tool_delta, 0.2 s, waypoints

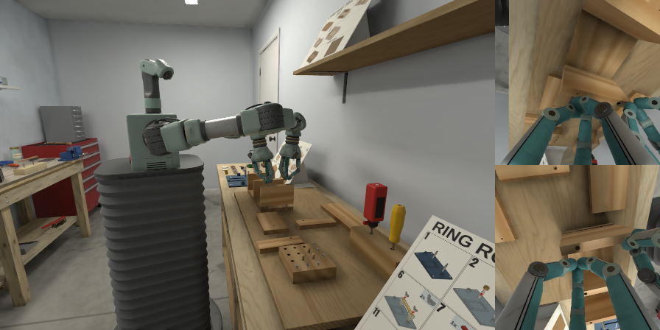R 173 293 1027, -12 99 -2, -88 -9 46, 1, tips 0 -9 144, 8 3 146, -6 4 145. L 80 299 986, 18 98 -11, 46 2 89, 7, tips 0 -3 143, -14 -5 139, -9 12 144. Base. Camera 462, 0 22 97, 100 1 0

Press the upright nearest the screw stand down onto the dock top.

R517485508500501500499t500509495i487493491m513494492 L498497502500499501493t500507503i518504508m505485502 B500500500
